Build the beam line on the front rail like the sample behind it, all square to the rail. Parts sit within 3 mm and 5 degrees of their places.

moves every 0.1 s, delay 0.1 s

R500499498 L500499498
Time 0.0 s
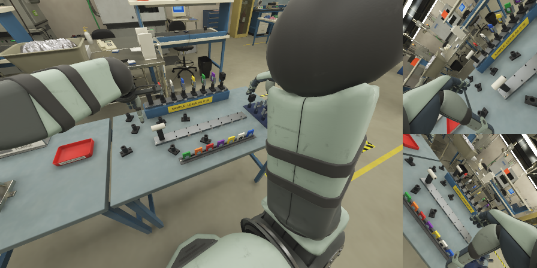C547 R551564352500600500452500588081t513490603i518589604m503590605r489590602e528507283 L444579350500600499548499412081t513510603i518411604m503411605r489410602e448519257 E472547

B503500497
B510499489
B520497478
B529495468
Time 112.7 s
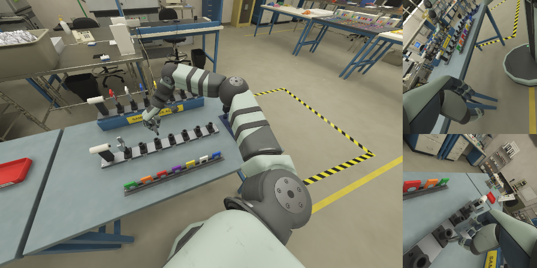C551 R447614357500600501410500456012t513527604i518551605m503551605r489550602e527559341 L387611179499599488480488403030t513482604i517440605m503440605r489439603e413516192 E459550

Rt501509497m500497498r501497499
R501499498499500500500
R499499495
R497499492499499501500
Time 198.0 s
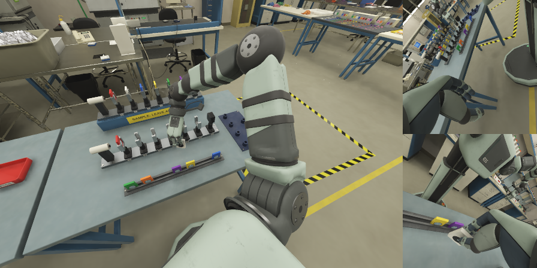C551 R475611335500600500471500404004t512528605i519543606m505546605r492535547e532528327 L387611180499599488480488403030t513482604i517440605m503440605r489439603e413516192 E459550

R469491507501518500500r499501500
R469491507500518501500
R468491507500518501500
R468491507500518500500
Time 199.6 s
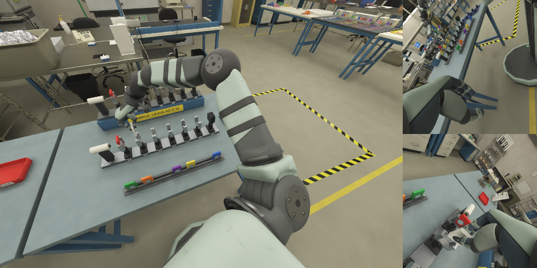C551 R427603346500600500407500464004t512528605i519543606m505546605r491536547e514537328 L388611180499599488480488403030t513482604i517440605m503440605r489439603e413516192 E459550

R502502500t503511497i499497498m500496499
hold
R501500499
hold
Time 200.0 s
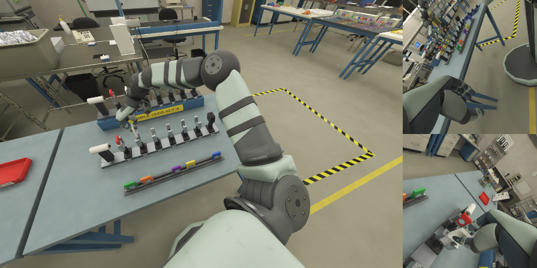C551 R427604346500600500407500464004t512528605i519544606m505545606r491536547e513537328 L387611179499599488480488403030t513482604i517440605m503440605r489439603e413516192 E459550

R502500500
hold
R502499500
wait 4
R502498500
hold
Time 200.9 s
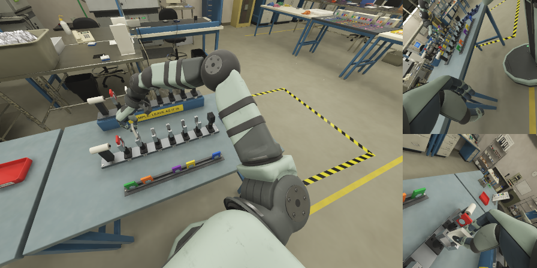C551 R428604346500600500407500464004t512528605i519544606m505545606r491536547e513537328 L387611180499599488480488403030t513482604i517440605m503440605r489439603e413516192 E459550

hold
hold
R500502498501503499500
R498503498502506497500
R498504498502505498500
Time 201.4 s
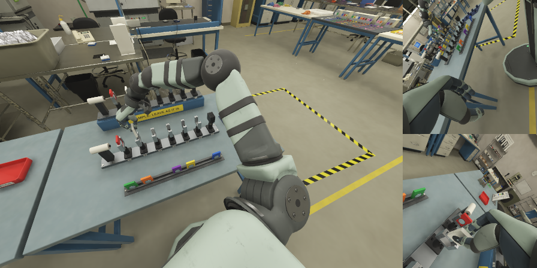C551 R427605345501600501406501467004t512528605i519544606m505545606r491536547e512536327 L387611179499599488480488403030t513482604i517440605m503440605r489439603e413516192 E459550

R499504498502503499500
R501506499
R502507500
R502505500
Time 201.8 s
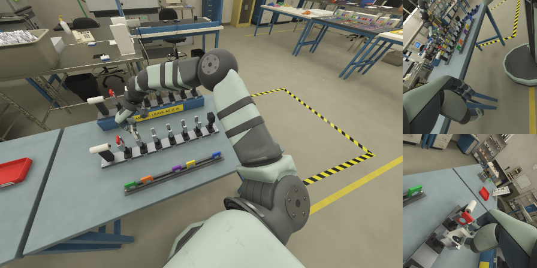C551 R426607345503600503404504471004t512528605i519544606m505545606r491536547e512537327 L387611180499599488480488403030t513482604i517440605m503440605r489439603e413516193 E459550

hold
hold
R501499499
hold
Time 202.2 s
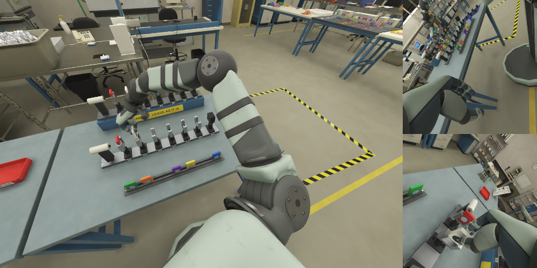C551 R426608345503600503405504471004t512528605i519544606m505545606r491536547e511537327 L387611180499599488480488403030t513482604i517440605m503440605r489439603e413516192 E459550

hold
hold
R501509500500503501500
R501517500501504502500e501510507
R502517500501503502500
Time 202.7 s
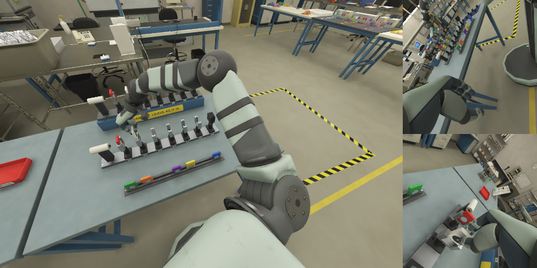C551 R426611345502600503404503473004t512528605i519544606m505545606r491536547e512539329 L387611180499599488480488403030t513482604i517440605m503440605r489439603e413516192 E459550

R502513500t502509498i500498499m500497499
R501507499t500503500i500499500m500499500
R501503499t500499500i500501500m500501500
hold
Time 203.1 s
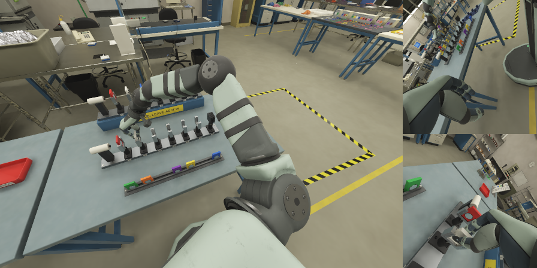C551 R426616345501600504403502475005t512527605i519544606m505546606r491536547e512541330 L387611179499599488480488403030t513482604i517440605m503440605r489439603e413516192 E459550

R502500500t500499499i499501500
Ri500502501m500502500
Rt501498500i500507502m500504500
Rt501495500i500511500m500508500r500499502
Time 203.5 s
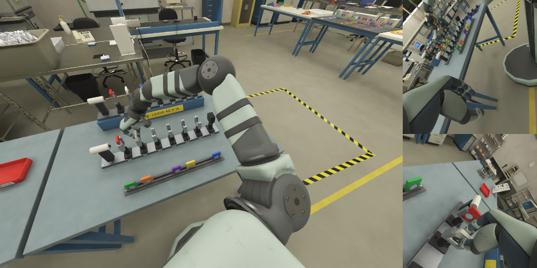C551 R426616345501600504403502475008t512525605i519544606m505547606r491536547e512541330 L387611180499599488480488403030t513482604i517440605m503440605r489439603e413516192 E459550

Rt501493500i500514499m500509500r500499504
Rt500496499i501511499m500506499r501499504
Rt500499500i501505499r501499505
Rt500502500i501500500r500499504
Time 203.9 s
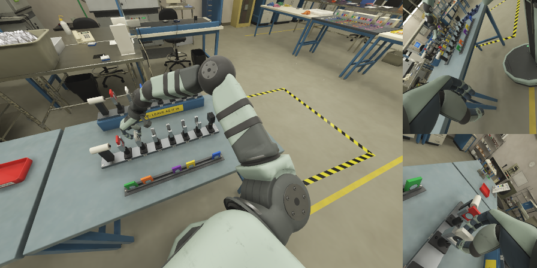C551 R426616345501600504403502475025t513520604i519558606m505556605r491535551e512541330 L387611180499599488480488403030t513482604i517440605m503440605r489439603e413516192 E459550

R501494500t500499500i500501499m500503500r500499504
R501486500t500499500i500501500r500500502
R504479499500498500500t500499500
R509476499499494500500
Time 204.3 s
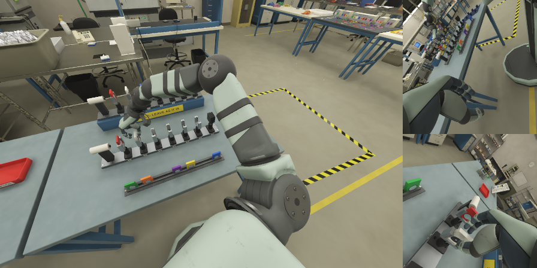C551 R426612345501600504403502474026t513520604i520559605m505558605r492534555e513538329 L387611179499599488480488403030t513482604i517440605m503440605r489439603e413516192 E459550

R518480498499490500500
R529488497499485500500
R536496496499482500500
R539501496499482500500
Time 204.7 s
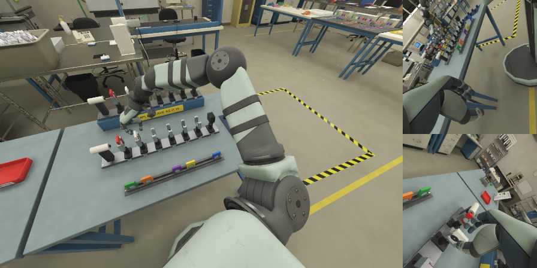C551 R435605344501600503409502458027t513520604i520559606m505559605r492534555e521534330 L388611180499599488480488403030t513482604i517440605m503440605r489439603e413516193 E459550

R538503495499482500500
R537505495499482500500
R537506495500481500500
R537507495500481500500
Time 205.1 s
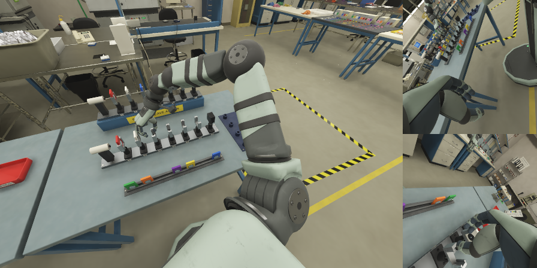C551 R450608342500600502424501435027t513520604i520559606m505559605r492534555e529532330 L387611180499599488480488403030t513482604i517440605m503440605r489439603e413516192 E459550

R537507496499482499500
R537507496499482499500
R538508495499482500500
R537508495499482500500
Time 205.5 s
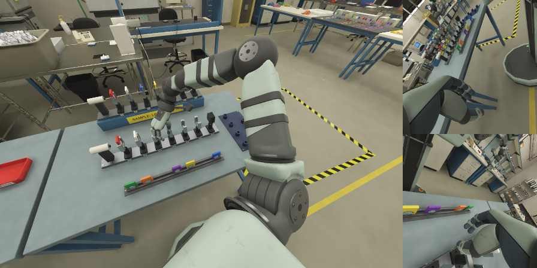C551 R466611341500600502445501417027t513520604i520559606m505559605r492534555e534530329 L387611180499599488480488403030t513482604i517440605m503440605r489439603e413516192 E459550

R537509495499482500500
R536509495500481500500e502495496
R536509496500481499500
R537509496499482499500
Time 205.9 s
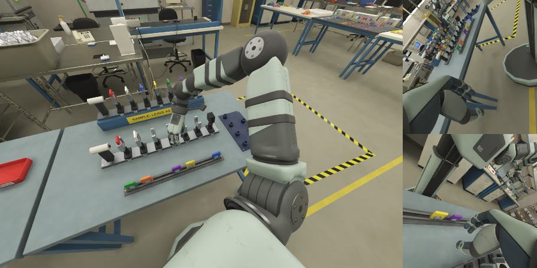C551 R479614339499600501466501406027t513520604i520559606m505559605r492534555e535528328 L387611180499599488480488403030t513482604i517440605m503440605r489439603e413516192 E459550

R536509495499482500500
R536509495500482500500
R536509495500482500500
R536510495500481500500
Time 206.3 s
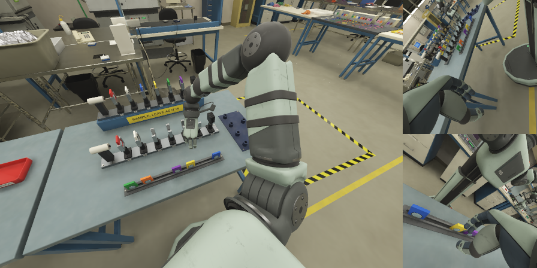C551 R497619337500600501496501400027t513520604i520559606m505559605r492534555e532523323 L387611180499599487480488403030t513482604i517440605m503440605r489439603e413516192 E459550

R536511495499481500500
R536511496499482500500e470496488
R533512496500483500500e465500488
R527512496500485499500e462505490
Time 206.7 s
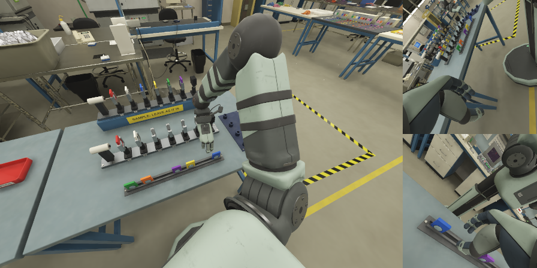C551 R512624335500600500523500403027t513520604i520559606m505559605r492534555e520521318 L387611180499599487480488403030t513482604i517440605m503440605r489439603e413516192 E459550

R518509497500490499500e468507493
R509504499500495500500e483505497
Re494503499
hold
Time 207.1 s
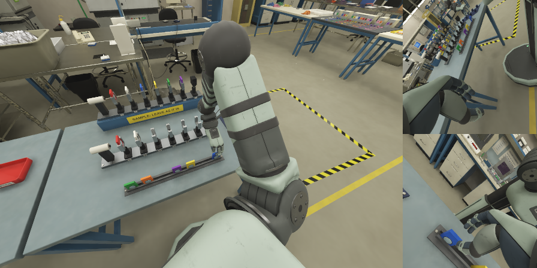C551 R518627335500600499536499407027t513520604i520559606m505559605r492534555e512523316 L387611180499599488480488403030t513482604i517440605m503440605r489439603e413516192 E459550

hold
R501500500
hold
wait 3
R501500499
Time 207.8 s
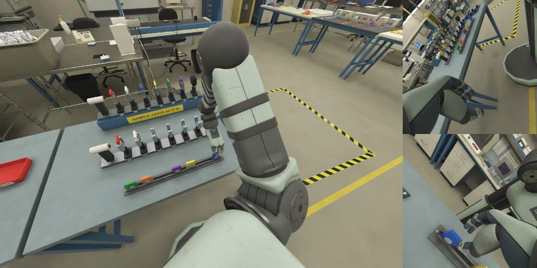C551 R518627334500600499536499407027t513520604i520559606m505559605r492534555e511523316 L387611180499599488480488403030t513482604i517440605m503440605r489439603e413516192 E459550

hold
hold
R501500500
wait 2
R503507500e491508503
R504514501501499501500t500502500i500497500m500498500e486513505
R503517502t500505500i500494500m500495500e489514508
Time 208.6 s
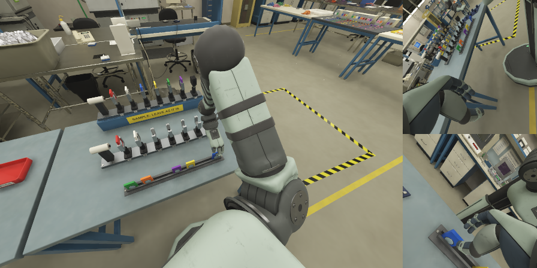C551 R518631335500600500536500407026t513520604i520558606m505559605r492534555e508526317 L387611180499599488480488403030t513482604i517440605m503440605r489439603e413516193 E459550

R502517501t500505500
R502514500t500501500i500498500m500499500
R502510499t500505499i500497499m500498499r500500499
R501505499t500501500i500498500m500499500r500500501
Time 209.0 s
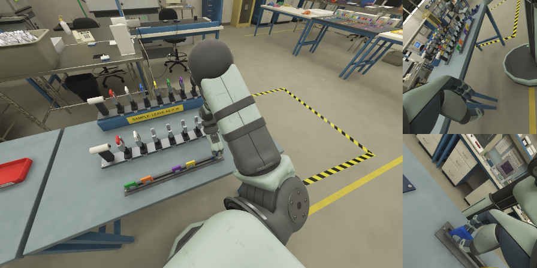C551 R519637335500600500537500407018t513524604i520553605m505555605r492534555e506530320 L387611180499599488480488403030t513482604i517440605m503440605r489439603e413516192 E459550

R501502499t500504500i500495500m500496500
Rt500503500m500496500r500500501
R501500500t500504500m500496500
Rt500503499i500498499m500499499r500500499
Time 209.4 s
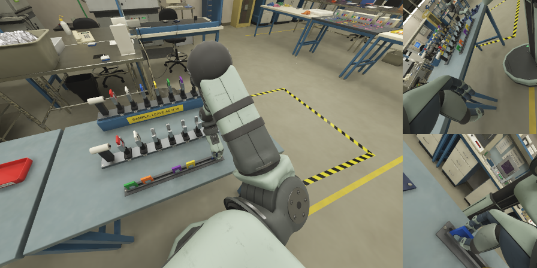C551 R519638335500600500537500407009t513528604i520549606m505550605r492534556e506531320 L387611180499599488480488403030t513482604i517440605m503440605r489439603e413516192 E459550

Rt499500500i501500500m500499500
Rt500502500m500497500
Rt500498501
Ri499500500m500496500
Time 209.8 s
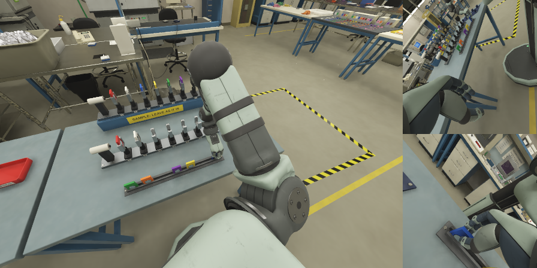C551 R519638335500600500537500407007t513529604i521549606m505548605r492534555e506531320 L387611180499599488480488403030t513482604i517440605m503440605r489439603e413516192 E459550

Rt500502500i499498500m500500499
Rt501507498i499496499m500499499r500500499
Rt501510497i499495498m500498498r500500497
R501498499t500508497
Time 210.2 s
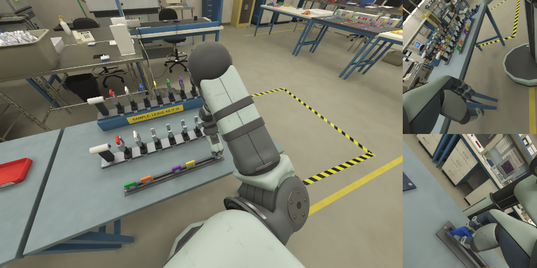C551 R519638335500600500537500407005t513530604i520547605m505548605r492534554e506531320 L387611180499599488480488403030t513482604i517440605m503440605r489439603e413516192 E459550

R501491499t500507498i499495499m500496499
R501481500500501500500r500500498
R497473501500507500500r500500498
R492470502500513500500r500500498
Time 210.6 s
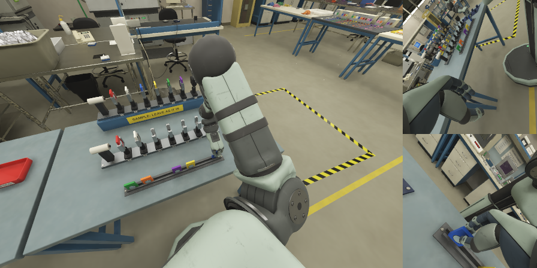C551 R518630335500600500533500406005t513530604i520547606m505547605r492534551e509526317 L387611180499599488480488403030t513482604i517440605m503440605r489439603e413516192 E459550

R485472504500516500500
R479476505500517500500r500500498
R475480506500518500500
R473483507500518500500
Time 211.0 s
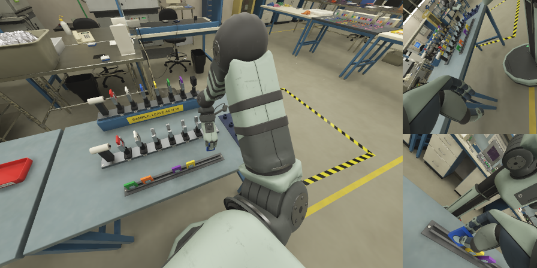C551 R509620337500600501508501400005t513530604i520546606m505547605r492534549e522520318 L387611180499599488480488403030t513482604i517440605m503440605r489439603e413516192 E459550

R471484507500518500500r500501498
R470486507500518500500
R470488507500518500500
R470489507500518500500
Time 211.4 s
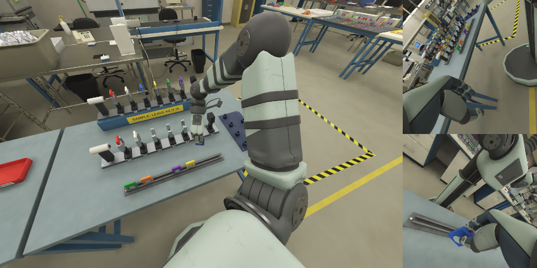C551 R496614340500600501482501402005t513530604i520546606m505547605r492535547e531521321 L387611180499599488480488403030t513482604i517440605m503440605r489439603e413516192 E459550

R469490507500518500500r500501500
R469490507500518500500
R469490507500519501500
R469491507500518501500
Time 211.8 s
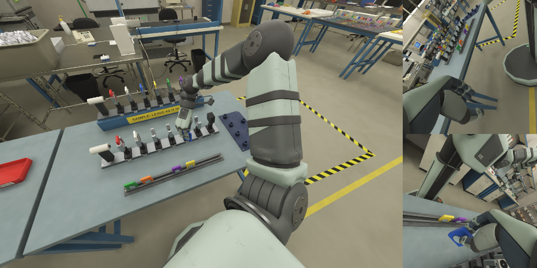C551 R482609343500600500456500410005t513530604i520546606m505547605r492536547e535525325 L387611180499599488480488403030t513482604i517440605m503440605r489439603e413516192 E459550

R469491507500518500500
R468491507500518500500
R468492507501518500500
R469492507501518500500
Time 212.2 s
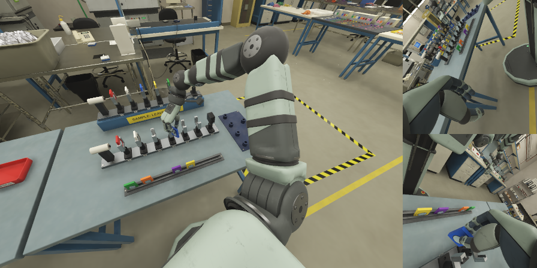C551 R468606346500600500433500425005t513530604i520546606m505547605r492536547e533527327 L387611180499599488480488403030t513482604i517440605m503440605r489439603e413516192 E459550

R469492507500518500500
R468492507500518501500
R468493508501518501500
R469494507501518500500
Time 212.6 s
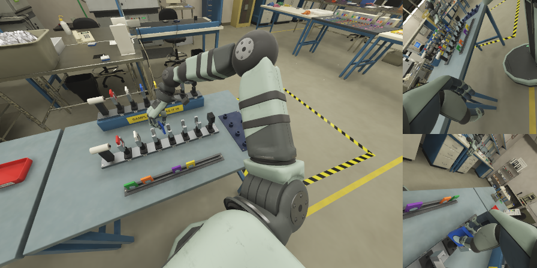C551 R454602350500600500416500446005t513530604i520546606m505547605r492536547e528529327 L387611180499599488480488403030t513482604i517440605m503440605r489439603e413516192 E459550

R473497506500516500500
R478500505500514500500
R488504503
R497506500501502501500e498506503
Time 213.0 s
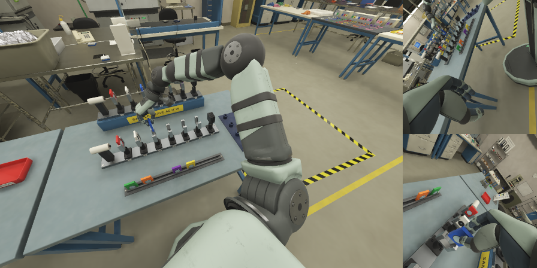C551 R444602352501600500407500463005t513530604i520546606m505547605r492536547e523530327 L387611180499599488480488403030t513482604i517440605m503440605r489439603e413516192 E459550

R502505500
R503503500
R502502500500500500500
hold
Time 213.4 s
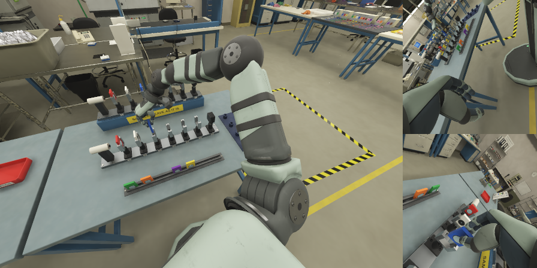C551 R444604352500600500407500463005t513530604i520546606m505547605r492536547e524531328 L387610179499599488480488403030t513482604i517440605m503440605r489439603e413516192 E459550

hold
hold
R502500499
hold
hold
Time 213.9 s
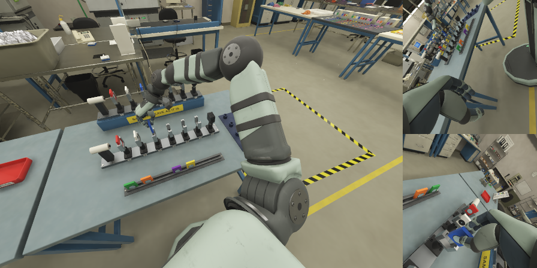C551 R444604352500600500407500463005t513530604i520546606m505547605r492536547e524531328 L387611180499599488480488403030t513482604i517440605m503440605r489439603e413516192 E459550

R501499500
hold
R501502500500502501500
R500504500499504501500
R501505500499503501500
R501505499500502501500
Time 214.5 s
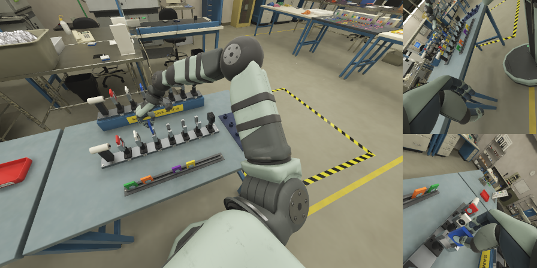C551 R444605352499600499406499467005t513530604i520546606m505547605r492536547e524531328 L387611180499599488480488403030t513482604i517440605m503440605r489439603e413516192 E459550

R502506499
R502507499
R501505500
hold
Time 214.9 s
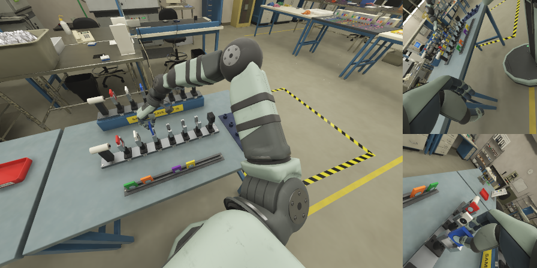C551 R444608352498600500405498468005t513530604i520546606m505547605r492536547e524532329 L387611180499599488480488403030t513482604i517440605m503440605r489439603e413516192 E459550

hold
hold
Rt502507498i499496498m499496498
hold
hold
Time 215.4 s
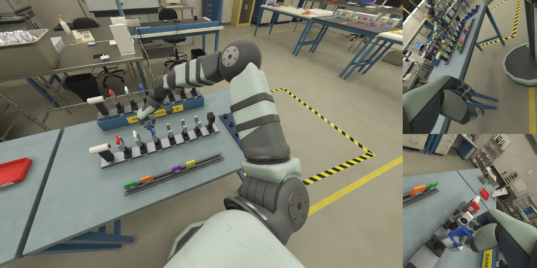C551 R444609352498600500405498468005t513530604i519547605m505547605r492536547e524532329 L387611180499599488480488403030t513482604i517440605m503440605r489439603e413516192 E459550

hold
R502508500
R503516500499499501500
R503517500
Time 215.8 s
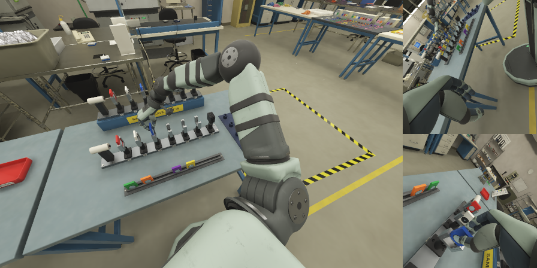C551 R444612352498600499406498467004t513530604i519547605m504547605r492536547e523534330 L387611180499599488480488403030t513482604i517440605m503440605r489439603e413516192 E459550

R502512500t500505499i500496499m500498499
R501507499t500502500i500499500m500499500
Rt500499500i500501500m500501500
R501500499
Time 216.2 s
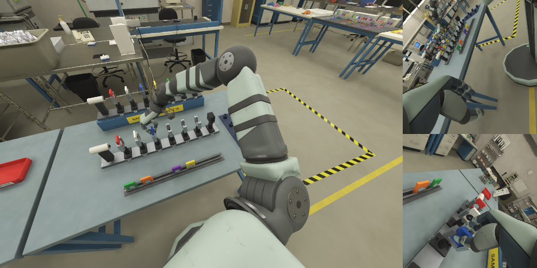C551 R444616352498600499406497467006t513529605i520547606m504547605r492536547e523536331 L387611179499599488480488403030t513482604i517440605m503440605r489439603e413516192 E459550

Ri500501500m500501500
Rt500499500i500501500m500501500
Rt500497500i500503500m500503500
Rt500493500i500508500m500507500r500499502
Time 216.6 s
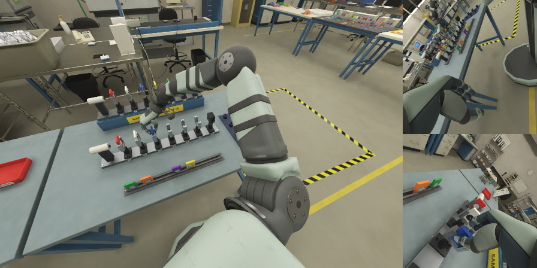C551 R444616352498600499406497467009t513527605i520549606m504549605r492536547e523536331 L387611180499599488480488403030t513482604i517440605m503440605r489439603e413516192 E459550

Rt500495500m500507500r500499504
Rr500498505
Rm501503501r500499505
R501494500t500498500i500502500m501503501r500499504
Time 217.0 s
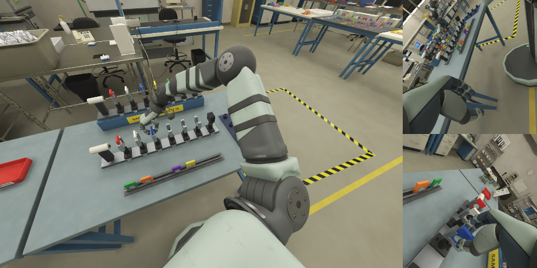C551 R444616352498600499406497467021t513523605i520556606m505556605r492534552e523536331 L387611180499599488480488403030t513482604i517440605m503440605r489439603e413516192 E459550

R501486500t500497500i500503500m501503500r500500503
R503479499500498500500
R506477497500493500500
R510482494501488500500
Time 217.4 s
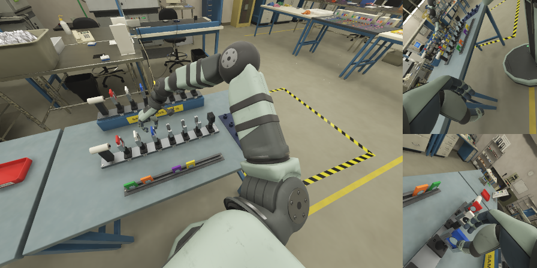C551 R445608352498600499407497463026t513520605i520559606m506558605r492534555e524533329 L387611180499599488480488403030t513482604i517440605m503440605r489439603e413516192 E459550

R516492490500484500500
R520500488500482500500
R521505487500481500500
R521506487500481500500
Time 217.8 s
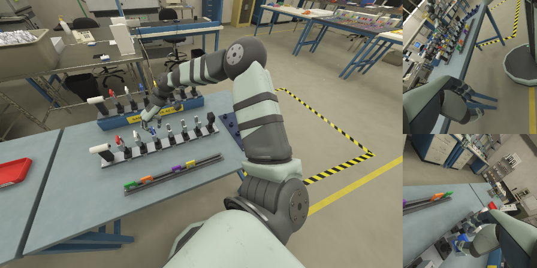C551 R452607347498600499420498440026t513520605i520559606m506558605r492534555e526531329 L387610180499599488480488403030t513482604i517440605m503440605r489439603e413516192 E459550

R520507487500481500500
R520508487500481500500
R520509487500482500500
R520509488500482500500
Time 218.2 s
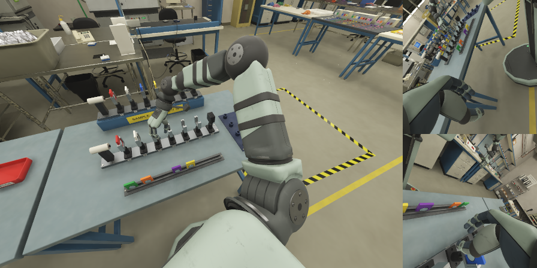C551 R460611342498600499439498421026t513520605i520559606m506558605r492534555e526531328 L387611180499599488480488403030t513482604i517440605m503440605r489439603e413516192 E459550

R520508488500482500500
R520508487500481500500
R520508487500481500500
R520508487500482500500
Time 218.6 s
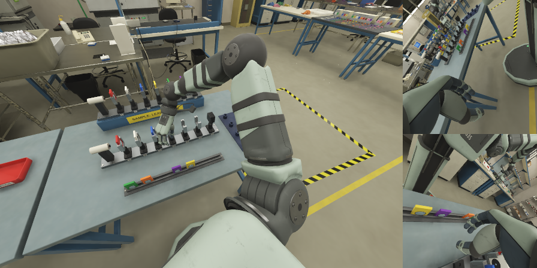C551 R468615336499600499464499407026t513520605i520559606m506558605r492534555e524529327 L387611180499599488480488403030t513482604i517440605m503440605r489439603e413516192 E459550

R520508488500482500500
R520508488500481500500
R520509487500481499500
R520509488501482500500
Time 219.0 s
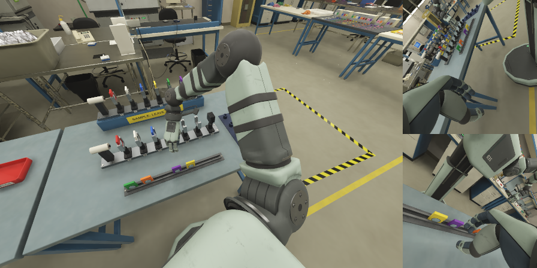C551 R476619331500600499490499400026t513520605i520559606m506558605r492534555e519527323 L387610180499599488480488403030t513482604i517440605m503440605r489439603e413516192 E459550

R520509488501482500500e486494489
R519509488500482500500e484495489
R519510488500481500500e479497487
R518511489500482500500
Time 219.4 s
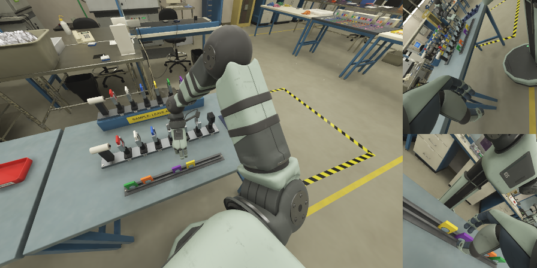C551 R484624326500600500518500402026t513520605i520559606m506558605r492534555e512525318 L387611180499599488480488403030t513482604i517440605m503440605r489439603e413516192 E459550

R515513490500483500500
R510511494500487500500
R506506497
hold
